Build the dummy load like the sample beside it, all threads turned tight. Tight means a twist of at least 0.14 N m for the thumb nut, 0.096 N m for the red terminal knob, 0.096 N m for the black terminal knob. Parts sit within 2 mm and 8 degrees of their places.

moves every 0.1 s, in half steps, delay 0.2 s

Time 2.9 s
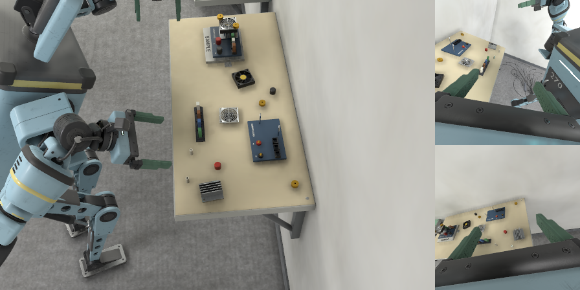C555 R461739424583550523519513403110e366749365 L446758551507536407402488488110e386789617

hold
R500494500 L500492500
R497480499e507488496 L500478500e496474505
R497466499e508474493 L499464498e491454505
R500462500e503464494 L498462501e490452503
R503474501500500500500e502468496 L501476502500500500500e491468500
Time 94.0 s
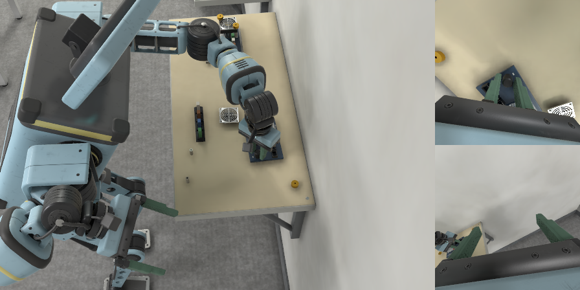C555 R468731357586550491482513402110e359742335 L519810461501600500416501554026e480757529

L500502500500390500500
L500500500501390502500e498514497
L500498500501390502500
L500500500500390500500
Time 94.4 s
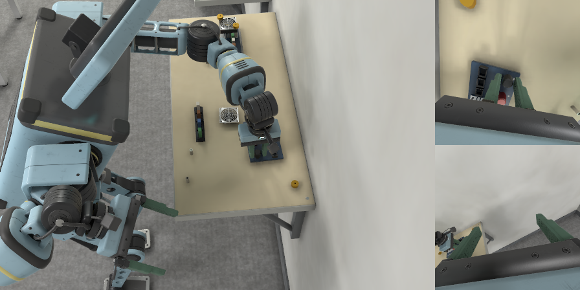C555 R468731357586550491482513402110e359742335 L519810461501600500404501473026e480759529

L500500500502390499500
L498500501502390499500
L500500500500390500500
L500500500500390500500
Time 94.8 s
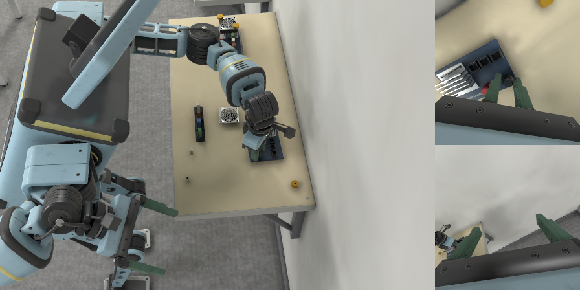C555 R468731357586550491482513402110e359742335 L519810461501600500455501410026e480761528

L500500500500390500500
L500500500500390500500
L500500500500398500500
L500500500500436500500
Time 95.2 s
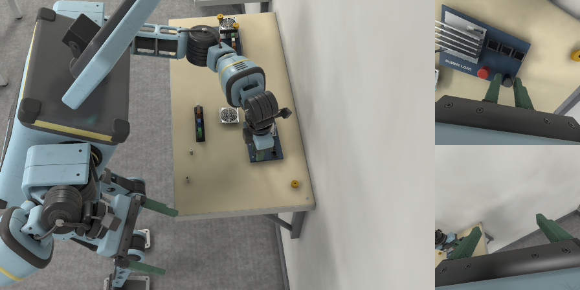C555 R468731357586550491482513402110e359742335 L519810461501600500537499407026e480763528

hold
hold
L500500500500500500474
hold
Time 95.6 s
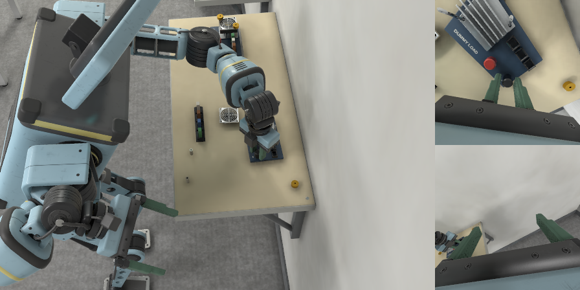C555 R468731357586550491482513402110e359742335 L519810461501600499569499428026e479764528

hold
hold
L500500500500508500500
L500502500500546500500
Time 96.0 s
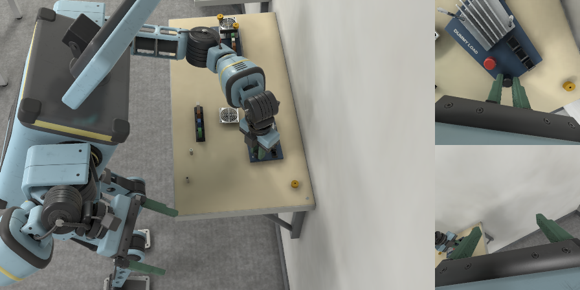C555 R468731357586550491482513402110e359742335 L519810461501600499569499428019e479764528

L500502500500588500500
L500502500500606500500
L500502500500610500500
L500502500500610500500
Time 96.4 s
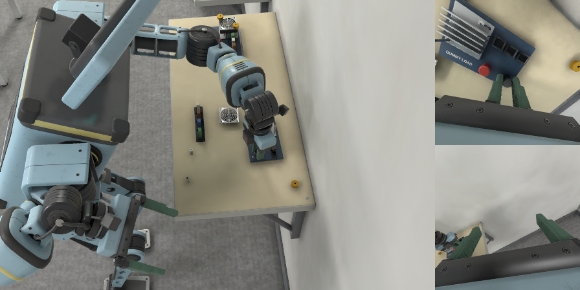C555 R468731357586550491482513402110e359742335 L519810461501600500531499405019e480763528

L500502500500610500500
L500502500500610500500
L500502500500610500500
L500502500500610500500
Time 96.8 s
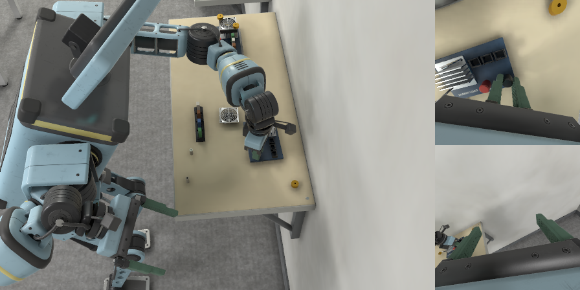C555 R468731357586550491482513402110e359742335 L519810461501600500450500413019e480761528

L500502500500610500500
L500502500500610500500
L500502500498610501500
L500502500498610501500
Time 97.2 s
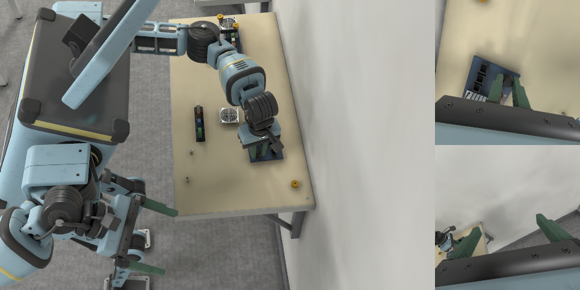C555 R468731357586550491482513402110e359742335 L519810461501600500401501489019e480759528

L500502500500610500500
L500502500500610500500
L500502500500610500500
L500502500500612500500
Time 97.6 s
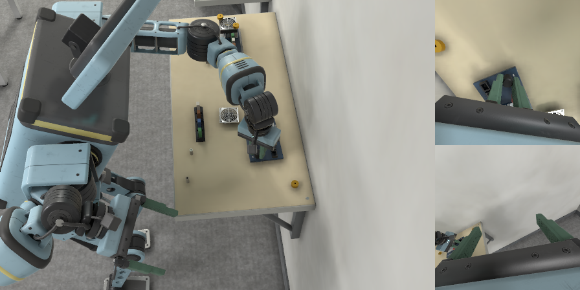C555 R468731357586550491482513402110e359742335 L519810461501600500419501558019e480758528

L500502500500612500500
L502502499500610500500
L502502499498610501500
L502502499498610501500
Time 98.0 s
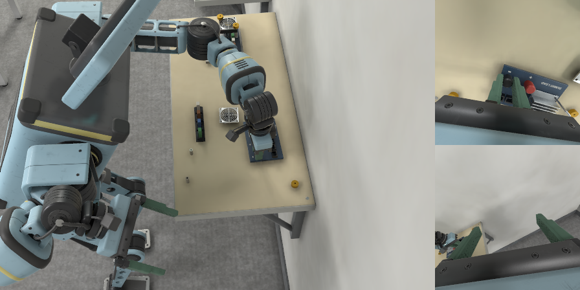C555 R468731357586550491482513402110e359742335 L519810461501600500490500599019e480757529

L502502499500602500500
L502502499500564500500
hold
hold
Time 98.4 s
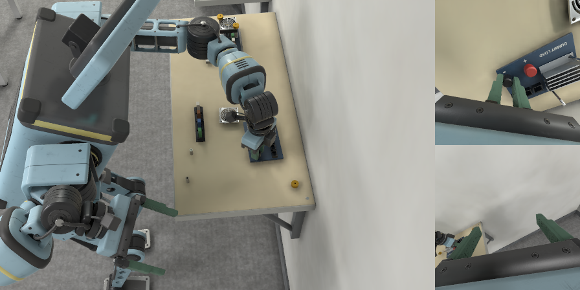C555 R468731357586550491482513402110e359742335 L519810461501600500561499579019e480756529

hold
L501500497500500500510
L501500497500500500507
hold
L500500500
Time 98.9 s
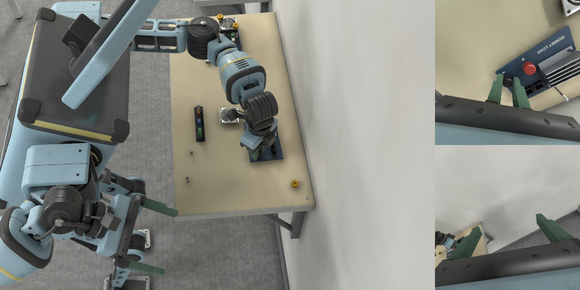C555 R468731357586550491482513402110e359742335 L519810461501600500565499576029e480756528

L500500500499474498500
L501500502499430498500
L501500502500400500500
L500500500500390500500
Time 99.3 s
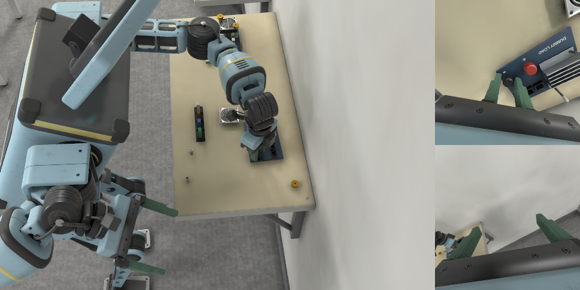C555 R468731357586550491482513402110e359742335 L519810461502600500552499585026e480756529

L499500498500390500500
L500500500500390500500
L500500500500390500500
L500500500500390500500
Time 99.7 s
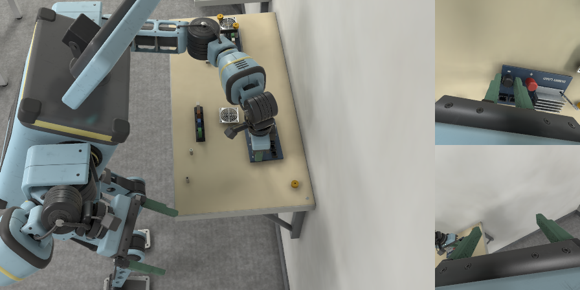C555 R468731357586550491482513402110e359742335 L519810461501600500483500599026e480757528

L500500500500390500500
L500500500500390500500
L500500500500390500500
L500500500500390500500
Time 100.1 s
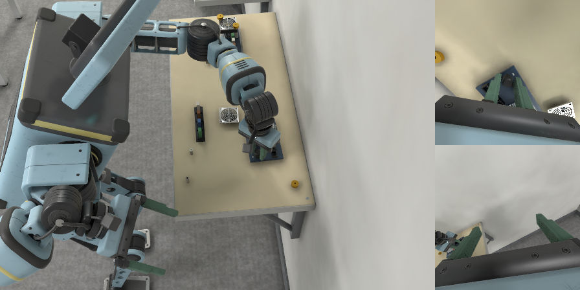C555 R468731357586550491482513402110e359742335 L519810461501600500416501554026e480758528

L500500500500390500500
L500500500500390500500e498514501
L500500500500390500500
L500500500500390500500
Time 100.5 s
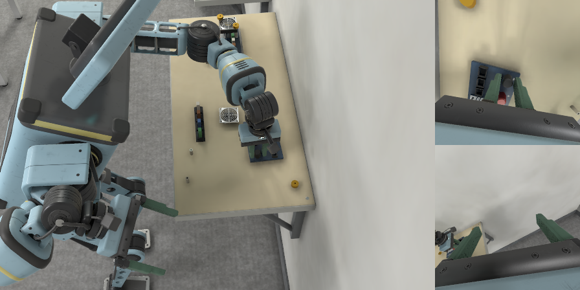C555 R468731357586550491482513402110e359742335 L519810461501600500404501473026e480759528

L500500500502390499500
L500500500502390499500
L500500500500416500500
L500500500500460500500
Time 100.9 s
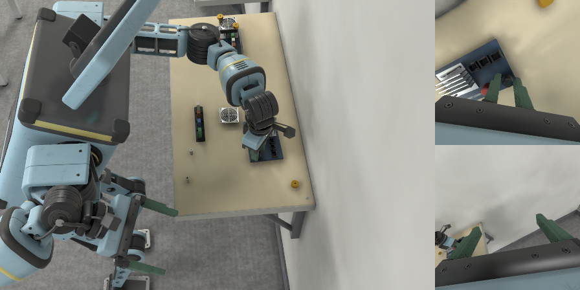C555 R468731357586550491482513402110e359742335 L519810461501600500456500410026e480761528

hold
hold
L500500500500500500474
hold
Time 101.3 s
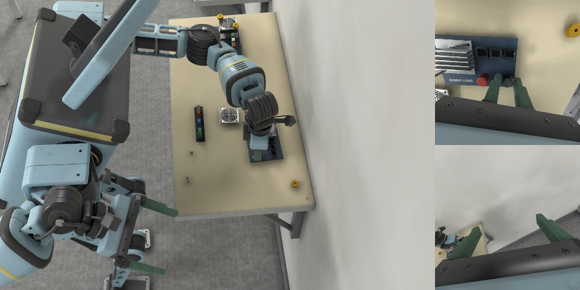C555 R468731357586550491482513402110e359742335 L519810461501600500493500400026e480762528

hold
hold
L500502500500522500500
L500502500500562500500
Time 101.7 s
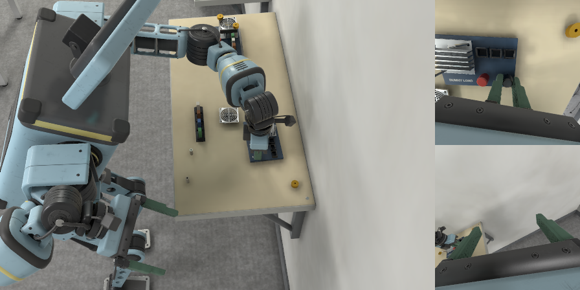C555 R468731357586550491482513402110e359742335 L519810461501600500493500400019e480762528

L500502500498588501500
L500504500498594501500
L500504500500596500500
L500506500500596500500
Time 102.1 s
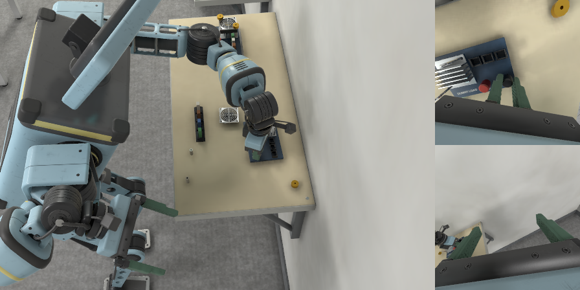C555 R468731357586550491482513402110e359742335 L519810461501600500455500411019e480761528

L500506500500596500500
L500506500500596500500
L500506500500596500500
L500506500500596500500
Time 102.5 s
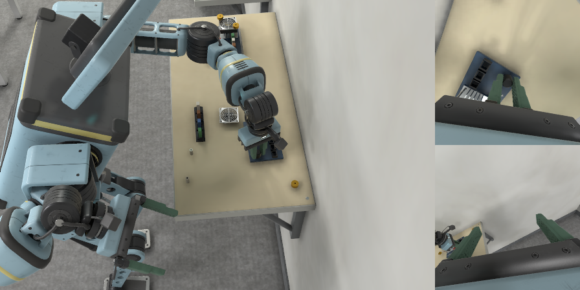C555 R468731357586550491482513402110e359742335 L519810461501600500407501463019e480760528

L500506500500596500500
L500506500500596500500
L500506500500576500500
L500506500500538500500
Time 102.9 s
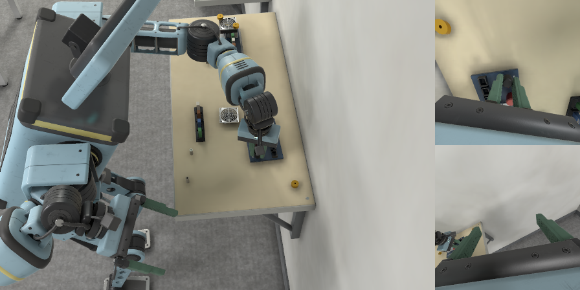C555 R468731357586550491482513402110e359742335 L519810461502600500406501535019e480758528

hold
hold
L501506502500510500500
L501506502500520500500
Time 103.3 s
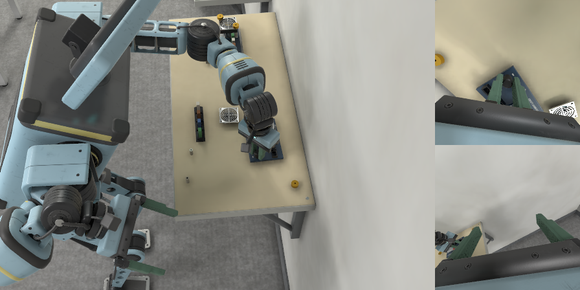C555 R468731357586550491482513402110e359742335 L519810461502600500424501565020e480758529

L501506502501516502500
hold
L502504499500500500500
hold
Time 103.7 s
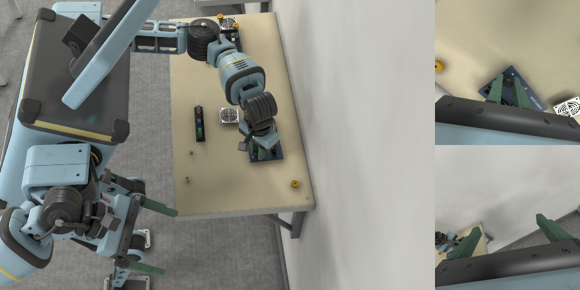C555 R468731357586550491482513402110e359742335 L519810461501600500431501572020e480758529

L501504502500504500500
L501504502500522500500
L500504500500538500500
L502504499500530500500
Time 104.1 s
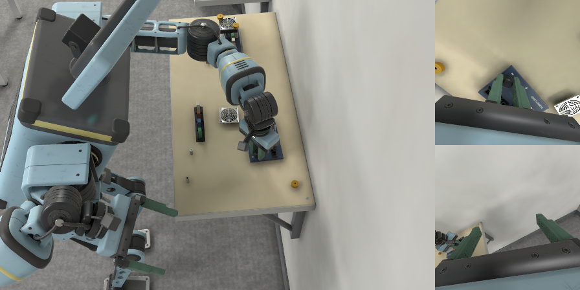C555 R468731357586550491482513402110e359742335 L519810461501600500434501575019e480758528

hold
hold
hold
L502504499500512500500
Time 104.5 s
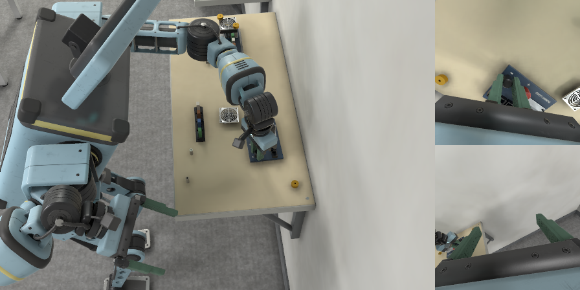C555 R467731357586550491482513402110e359742335 L519810461501600500447501585019e480758528

L502504499500522500500
L502504499500516500500
hold
hold
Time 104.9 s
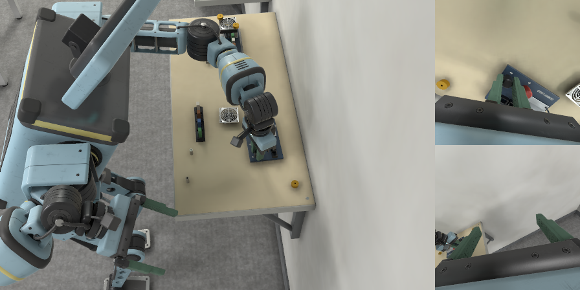C555 R468731357586550491482513402110e359742335 L519810461501600500456500590019e480757528

L502504499500512500500
L502504499500520500500
L502504499500516500500
hold
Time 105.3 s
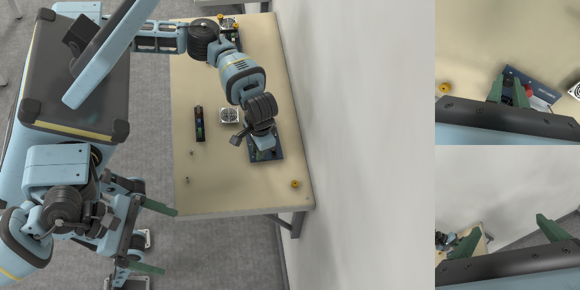C555 R468731357586550491482513402110e359742335 L519810461501600500462500592019e480757528

hold
L500500500499500498510
L500498500500500500507
hold
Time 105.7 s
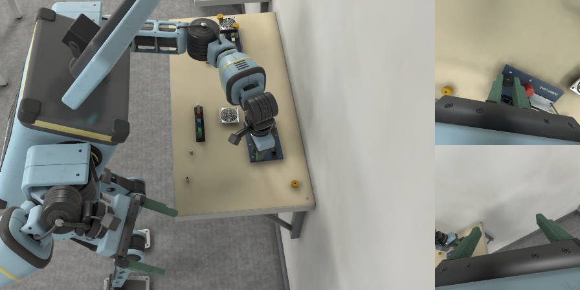C555 R468731357586550491482513402110e359742335 L519810461501600500466500594019e480757528

hold
hold
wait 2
L500486500
L497472499498500501500
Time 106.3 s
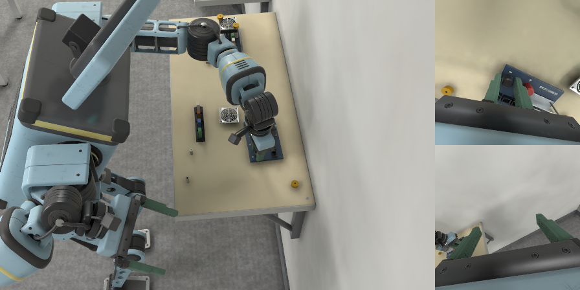C555 R468731357586550491482513402110e359742335 L519810461501600500466500594026e480757528

L486464496498496504500
L472464495497490506510
L462472494494482513500
L458482492492476518500
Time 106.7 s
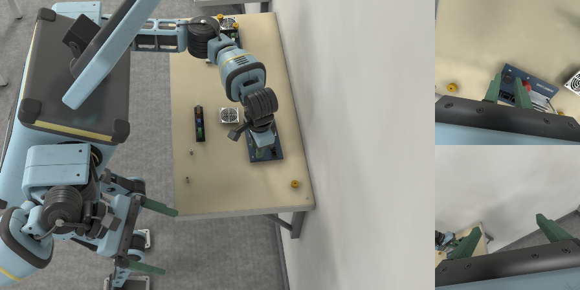C555 R468731357586550491482513402110e359742335 L518805461500600499465501594026e480755529

L456492491491474521500
L455494489489474520500
L455494489488474519500
L455494489488474519500
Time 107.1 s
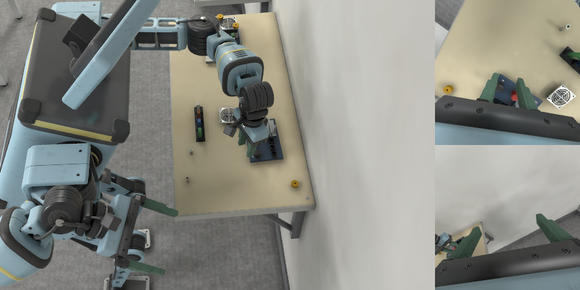C555 R468731357586550491482513402110e359742335 L509801459488599492450501587036e480756532

L455496489485474518500
L455496489484474516500
L455496489484474516500
L455496486484474516500
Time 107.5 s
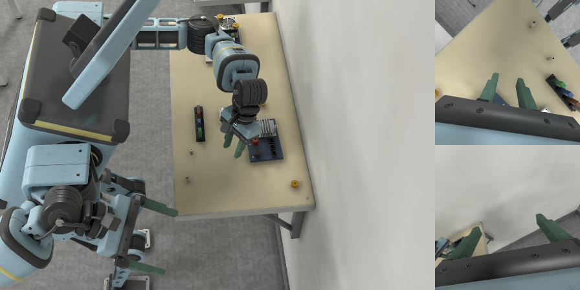C555 R468731357586550491482513402110e359742335 L499799457478595479433501575036e479761538

L457498485483474514500
L458498487481474515500
L459498489480474514500
L459498489481474511500
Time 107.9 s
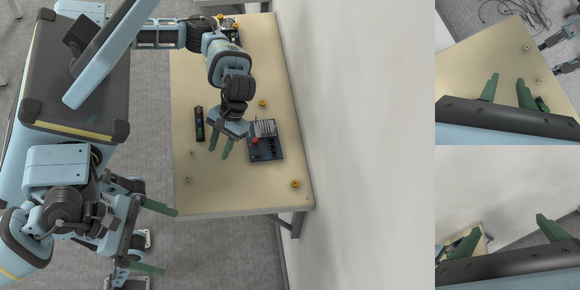C555 R468731357586550491482513402110e359742335 L489799454473588462420501560036e477767545

L460500486480474509500
L460498486480474509500
L461498488480474509500
L464500489479476507500
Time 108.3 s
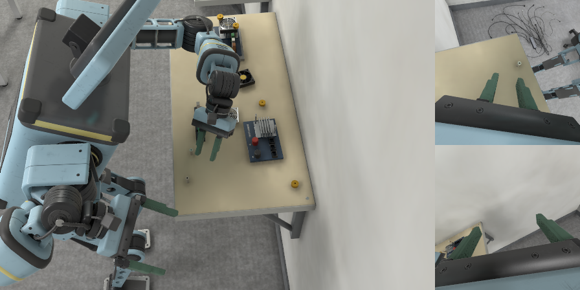C555 R468731357586550491482513402110e359742335 L479798451475579444409501542036e473775554

L469500490482480505500
L473498493484482504500
L481500495489486504500
L488502495492492502500
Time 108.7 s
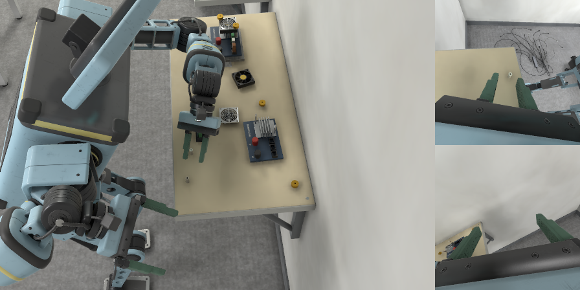C555 R468731357586550491482513402110e359742335 L471798448482568429403500525036e467783561

L494500497496496500500
L497500499
hold
hold
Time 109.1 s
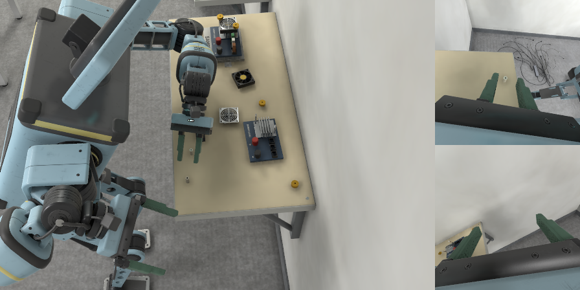C555 R468731357586550491482513402110e359742335 L468797447486562423402500518036e465786563

L499512494500500500494
L498526485
L497534479
L496536477
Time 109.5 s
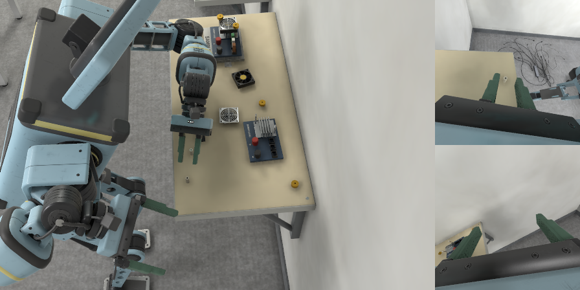C555 R468731357586550491482513402110e359742335 L468799447486562423402500518030e464787563

L495536480
L497534483
L498528488
L498518492
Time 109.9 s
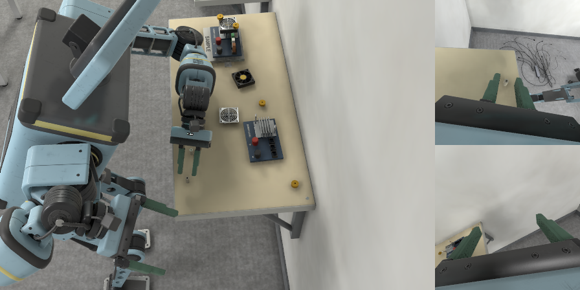C555 R468731357586550491482513402110e359742335 L467808442486562423402500518030e463792558

L501508497
hold
L500500500
L500500500500500500470
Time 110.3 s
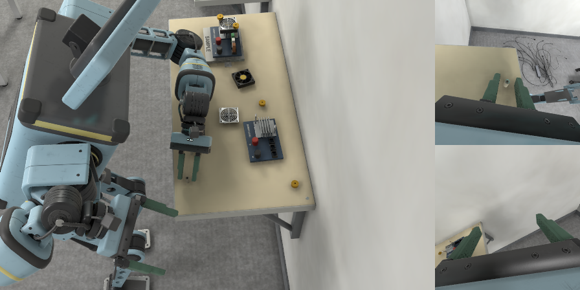C555 R468731357586550491482513402110e359742335 L467811441486562423402500518030e463794558

hold
hold
hold
hold
hold
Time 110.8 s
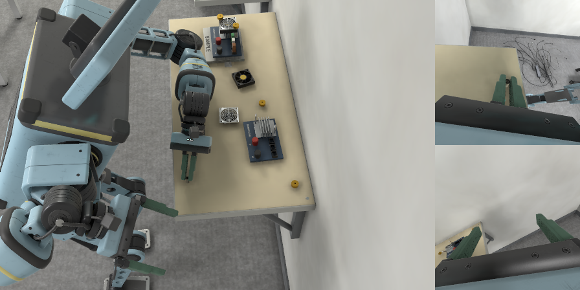C555 R468731357586550491482513402110e359742335 L467811440486562423402500518009e463794558

L500486500
L504472502500498500500
L514468508500490500500
L523470517500482500500
L528476521500474500500
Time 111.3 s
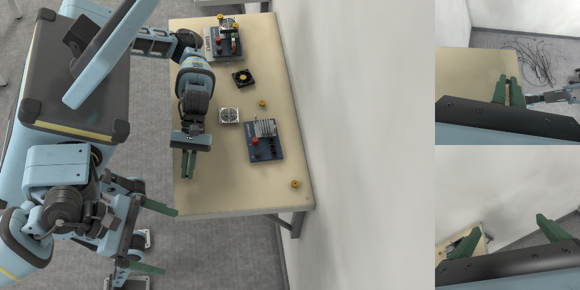C555 R468731357586550491482513402110e359742335 L467808441487562423401500517009e464792558

L533482522500468500500
L532484521500466500500
L533484522500464500500
L533486522500464500500
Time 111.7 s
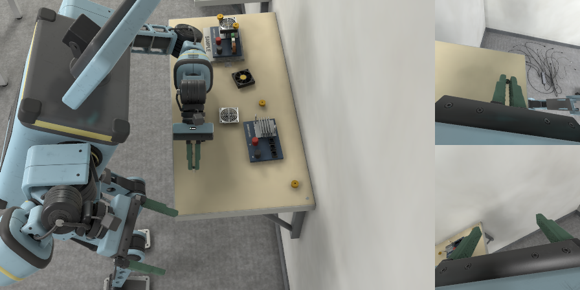C555 R468731357586550491482513402110e359742335 L473802445501562422400500499009e463790561

L532488523500464500500
L533488525500464500500e497500506
L534490527500466500500
L534490527500466500500
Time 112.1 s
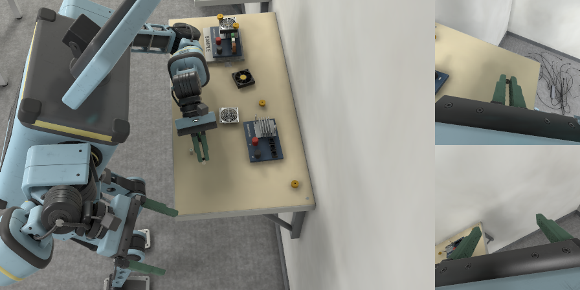C555 R468731357586550491482513402110e359742335 L480799450522562425404500472009e461791564

L534490527500464500500
L533490525500464500500
L533492525500464500500
L532492528500464500500
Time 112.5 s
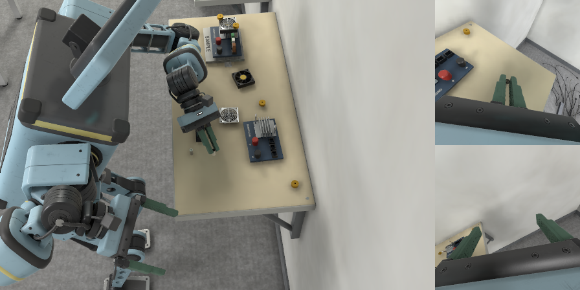C555 R468731357586550491482513402110e359742335 L488796456541562433415499448009e461792564

L532492528502466499500
L532492528502466499500
L533492530500464500500
L530492529500464500500
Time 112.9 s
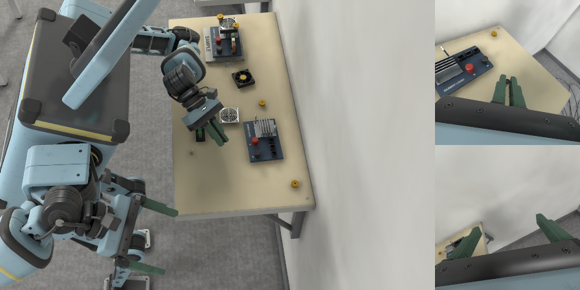C555 R468731357586550491482513402110e359742335 L495795461557562446432499427009e461793561

L530494529500464500500
L531494531500464500500e512490484
L531494531502466499500e517476490
L528494530502466499500e521468493
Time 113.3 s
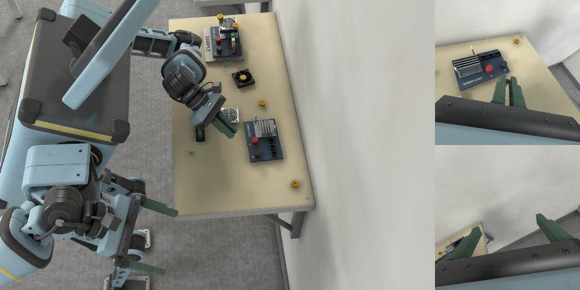C555 R468731357586550491482513402110e359742335 L502793468569562463454499411009e463794557

L528496530500464500500e523466492
L528496530500466500500e523464492
L527496528500468500500e521464493
L524496526500472500500e517464493
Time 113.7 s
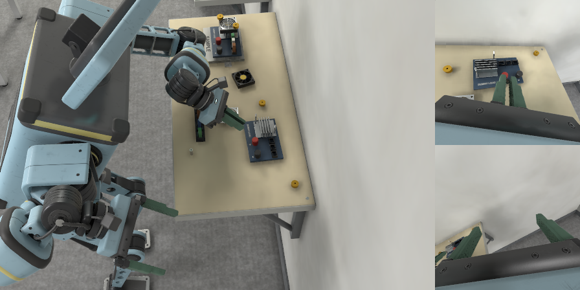C555 R468731357586550491482513402110e359742335 L509792475577562483479499402009e467787555

L519498521500476500500e515464494
L513500515500482500500e511472496
L509500511500486500500e508482498
L506500506e505490497
